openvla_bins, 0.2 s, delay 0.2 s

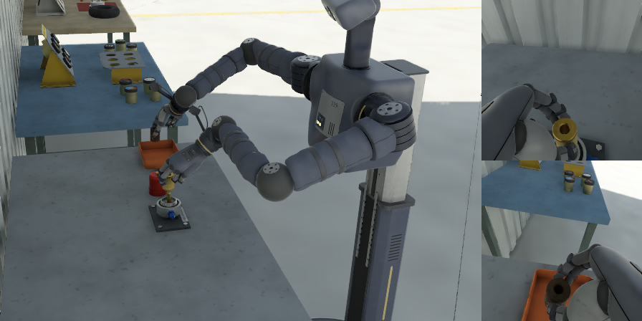R -298 -104 2244, -50 80 33, -7 -42 90, 27, tips 15 26 124, 24 68 125, 6 68 125, -10 42 56, -22 42 51. L -207 48 1847, -42 61 67, 67 -29 68, 27, tips 15 -26 124, 23 -68 125, 6 -68 125, -10 -43 56, -22 -42 51. Base. Camera 962, 4 -91 -42

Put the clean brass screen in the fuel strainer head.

128 128 128 128 128 128 32 128 128 128 128 128 128 128 128 128 128 128 128 128 128 128 128 128 128 128 128 128 33 128 128 128 128 128 128 128 128 128 128 128 128 128 128 128 128 128 128
